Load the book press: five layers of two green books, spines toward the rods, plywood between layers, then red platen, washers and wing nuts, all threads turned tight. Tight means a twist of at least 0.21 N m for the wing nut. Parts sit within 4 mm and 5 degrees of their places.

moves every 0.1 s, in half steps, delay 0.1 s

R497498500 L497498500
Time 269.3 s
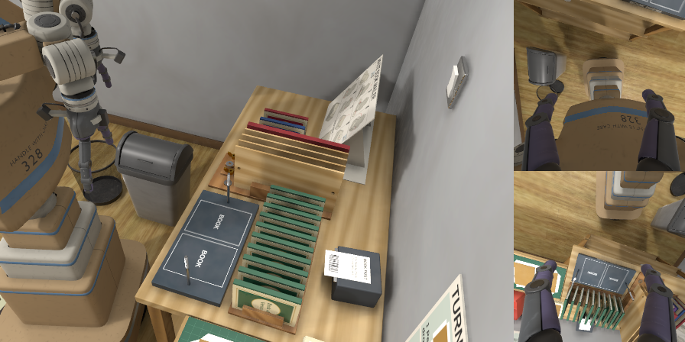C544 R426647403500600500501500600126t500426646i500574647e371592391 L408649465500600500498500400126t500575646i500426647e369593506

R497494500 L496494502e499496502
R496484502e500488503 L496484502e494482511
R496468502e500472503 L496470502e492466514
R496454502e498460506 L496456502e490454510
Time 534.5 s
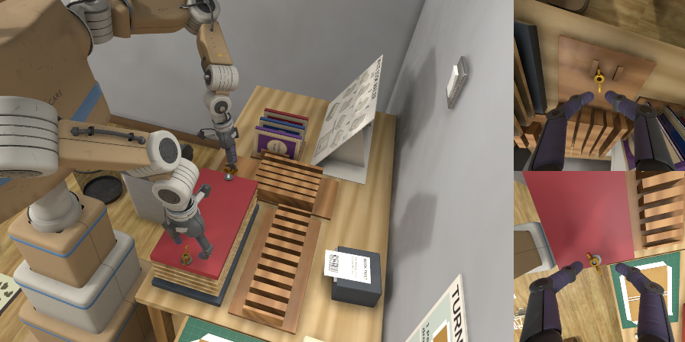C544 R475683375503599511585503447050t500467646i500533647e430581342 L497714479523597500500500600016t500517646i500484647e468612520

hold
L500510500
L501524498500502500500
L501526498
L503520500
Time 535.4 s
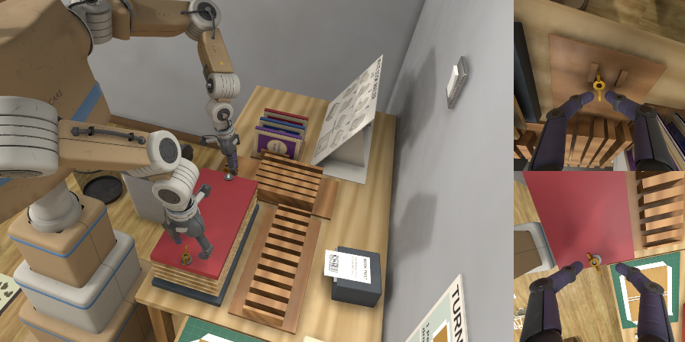C544 R475683375503599511585503447050t500467646i500533647e430581342 L498721479522597499501500600016t500517646i500484647e469616519

hold
Lt500495500i500505500
hold
Li500506500
Lt500495500i500506500
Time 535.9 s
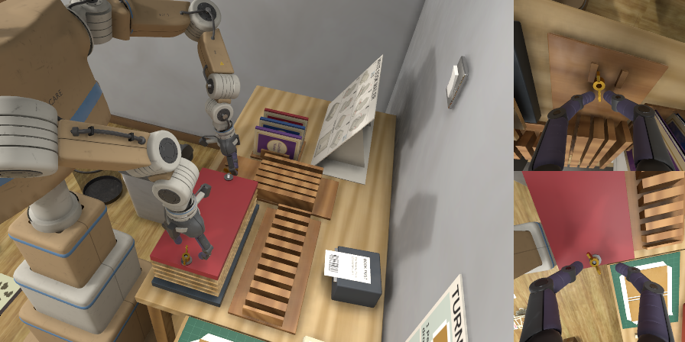C544 R475683375503599511585503447050t500467646i500533647e430581342 L498721479522597499501500600010t500513646i500487647e469616519

Lt500495500i500506500
Li500506500
Lt500499499i500503498
Lt500495497i500509495
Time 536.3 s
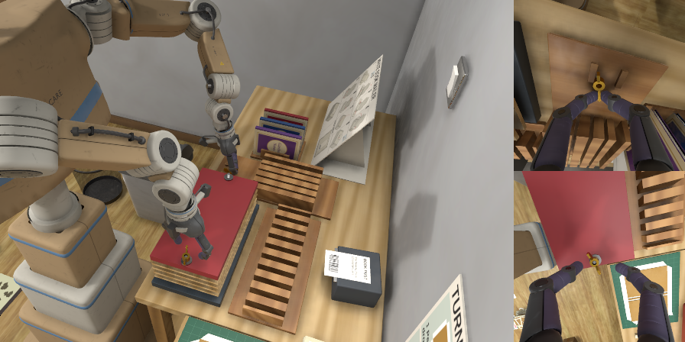C544 R475683375503599511585503447050t500467646i500533647e430581342 L498721479522597499501500600001t500509646i500491648e469616519

Lt500491495i500515492
Lt500489495i500516492
Li500515493
hold
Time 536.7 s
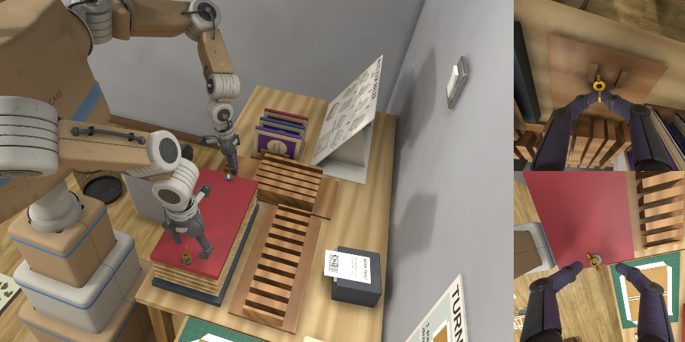C544 R475683375503599511585503447050t500467646i500533647e430581342 L498721479522597499501500600000t500509645i500493646e469616519

L498492499
L498486499
L498474499
L498460499
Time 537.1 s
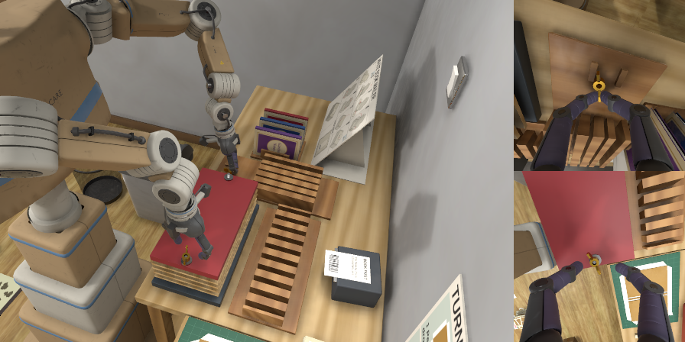C544 R475683375503599511585503447050t500467646i500533647e430581342 L498720479522597499501500600000t500508645i500493646e469616519

L498460499
L497476500
hold
hold
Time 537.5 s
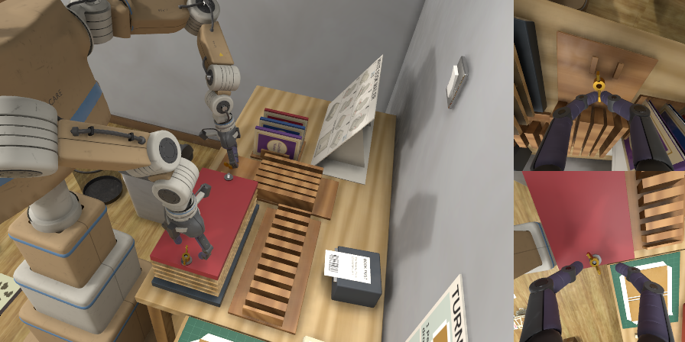C544 R475683375503599511585503447050t500467646i500533647e430581342 L498714479523597499501500600000t500508645i500493646e468613521

L497496498
hold
hold
L498484499501500508500
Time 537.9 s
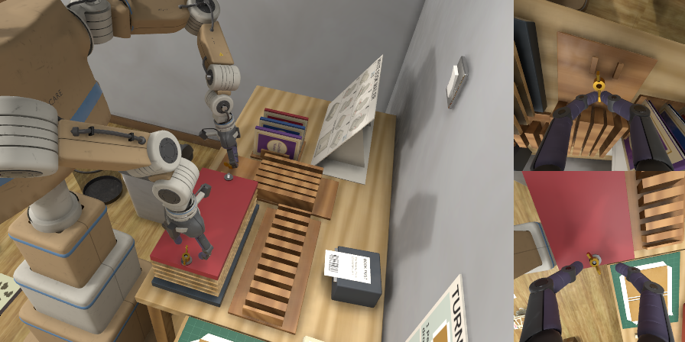C544 R475683375503599511585503447050t500467646i500533647e430581342 L498714479522597499501500600000t500508645i500493646e468613521

L498468499500498516500
L502446494500494523500e515466481
L500430487501486528500e521460470
L499414476500472526500e518458468
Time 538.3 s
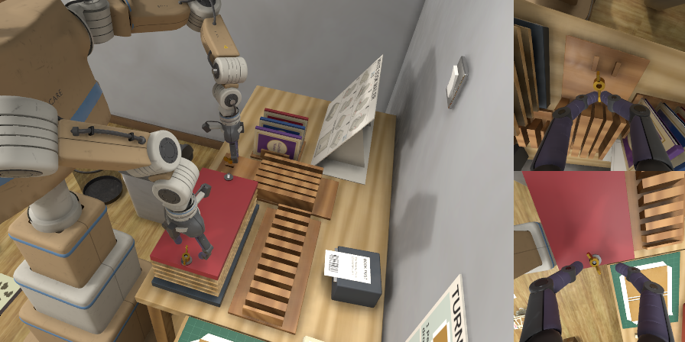C544 R475683375503599511585503447050t500467646i500533647e430581342 L498707478511599500499500600000t500508645i500493646e469609519

L496402466499456517500e515454471
L493400457499444507500e513438467
L490406451500436503500e512428459
L493416444505428497500e515426443
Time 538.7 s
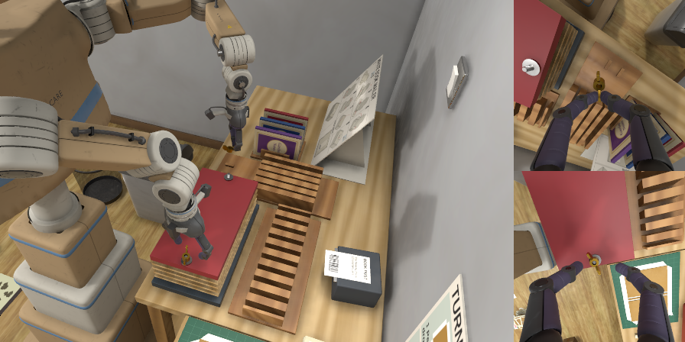C544 R475683375503599511585503447050t500467646i500533647e430582342 L497688471501600500467500594000t500508645i500493646e472599514

L493434438508426493500e516436428
L493456431511426489500e519452408
L494474429514430486500e517462391
L495490432511444486500e513478396
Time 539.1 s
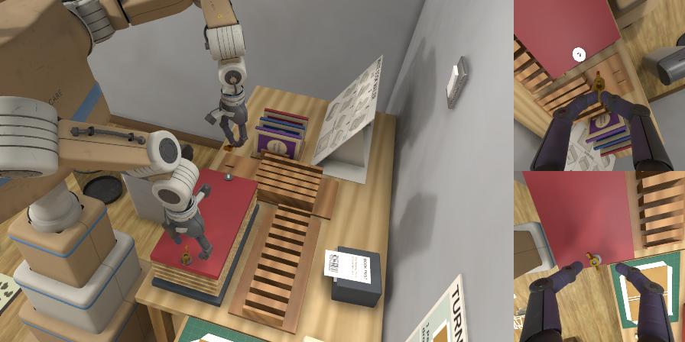C544 R475683375503599511585503447050t500467646i500533647e430581342 L497677459505600508424499566000t500508645i500493646e475585501

L491502444509462489500
L490508461504480495500
L490512474
L493510487
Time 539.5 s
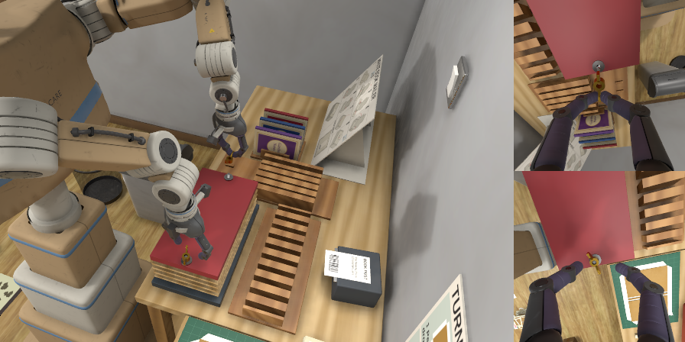C544 R475683375503599511585503447050t500467646i500533647e430581343 L496678449508599515411501546000t500508645i500493646e477583484

L495506493
L497502498
L497498500
hold
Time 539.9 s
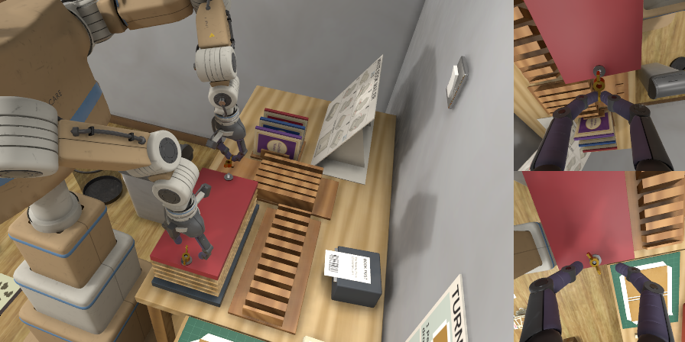C544 R475683375503599511585503447050t500467646i500533647e430581343 L495680447508599515411501546000t500508645i500493646e477585482

hold
hold
L496502499500500497500
L497510500
L497518500500500497500
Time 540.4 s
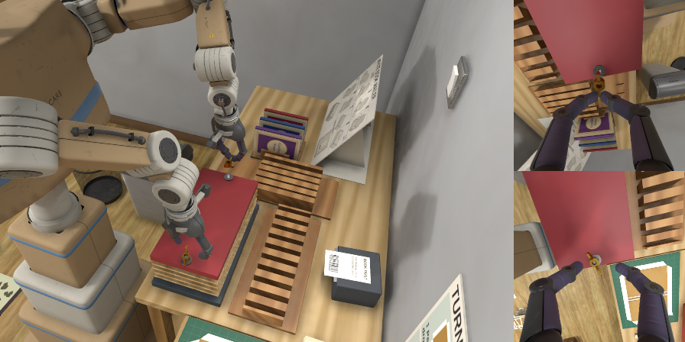C544 R475683375503599511585503447050t500467646i500533647e430581343 L495680448509599514411502546000t500508645i500493646e478585482

L497524500500500497500
L497524500498500496500
L497520500
L496516499
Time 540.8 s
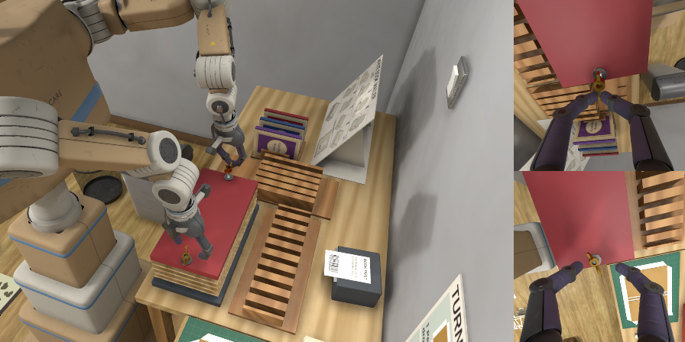C544 R475683375503599511585503447050t500467646i500533647e430581343 L496685448511598514411504546000t500508645i500493646e478588482

L496512499
L497510498
L497510500
L497508500
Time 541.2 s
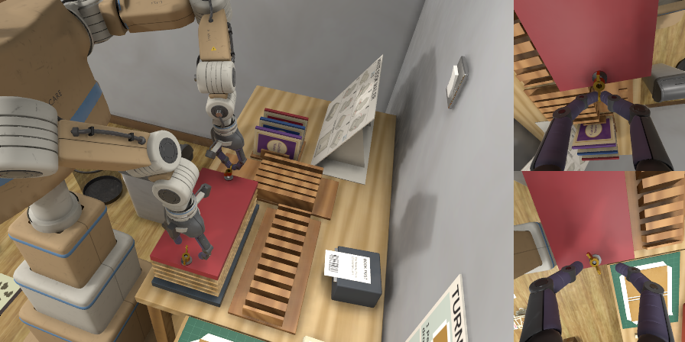C544 R475683375503599511585503447050t500467646i500533647e430581343 L496689448511598513411504546000t500508645i500493646e479590482

hold
L497500498
hold
hold
